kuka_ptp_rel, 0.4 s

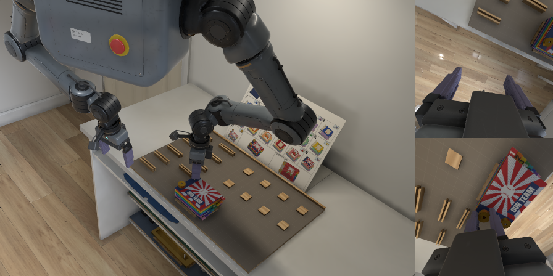R joints 16 38 -71 103 -56 -57 -160, 218 -148 88, 0 0 -100, -97 -25 0, 26. L joints 24 38 -114 124 12 -82 85, 93 84 165, 17 -3 -99, -22 -98 0, 94. Torso joints 718. Base. Camera -803 -502 1053, 76 24 -60, 36 -93 8

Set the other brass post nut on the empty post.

R: PTP_REL {A1 2.34, A2 -0.45, A3 -4.01, A4 -1.54, A5 2.62, A6 1.21, A7 0.28}
R: GRIP(0.0)
L: PTP_REL {A1 0.01, A2 0.00, A3 -0.03, A4 -0.05, A5 0.01, A6 0.05, A7 0.02}
